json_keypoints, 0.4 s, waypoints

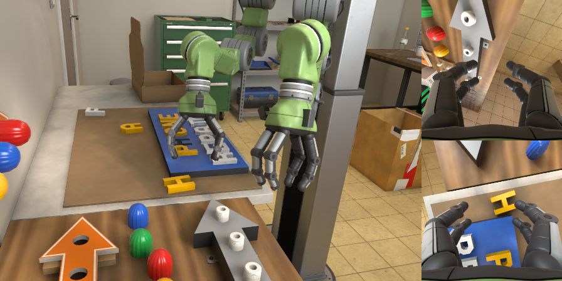R 411 307 904, 10 37 -92, 98 -17 4, 82, tips 18 -49 147, 18 49 147, -18 49 146, -18 -49 146. L 306 561 961, 18 31 -93, -95 -20 -25, 50, tips 18 33 147, 18 -33 147, -18 -33 147, -18 33 146. Base. Camera 610 1105 1292, -26 -88 -39, -96 26 6
{"right": {"points": [398.9, 263.2, 1015.3, 360.8, 315.8, 902.3, 460.9, 298.7, 906.3], "thumb": [18.4, -49.0, 146.7], "index": [18.4, 48.6, 146.8], "middle": [-18.4, 48.5, 146.5], "ring": [-18.4, -49.1, 146.3]}, "left": {"points": [284.0, 523.6, 1073.3, 272.4, 554.0, 952.5, 338.7, 568.3, 970.1], "thumb": [18.4, 32.9, 146.8], "index": [18.4, -33.2, 146.6], "middle": [-18.4, -32.7, 146.6], "ring": [-18.4, 32.9, 146.4]}, "base": [0.0, 0.0, 0.000]}

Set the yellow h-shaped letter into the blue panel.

{"right": {"points": [445.5, 293.1, 988.9, 407.0, 350.8, 878.4, 506.2, 325.8, 878.2], "thumb": [18.4, -48.9, 146.6], "index": [18.4, 48.7, 146.7], "middle": [-18.4, 48.7, 146.4], "ring": [-18.4, -49.5, 146.2]}, "left": {"points": [283.8, 523.0, 1073.7, 271.9, 553.3, 952.9, 338.8, 567.7, 970.6], "thumb": [18.4, 33.0, 146.8], "index": [18.4, -33.7, 146.5], "middle": [-18.4, -33.0, 146.7], "ring": [-18.4, 32.7, 146.9]}, "base": [-0.3, -0.3, 0.000]}
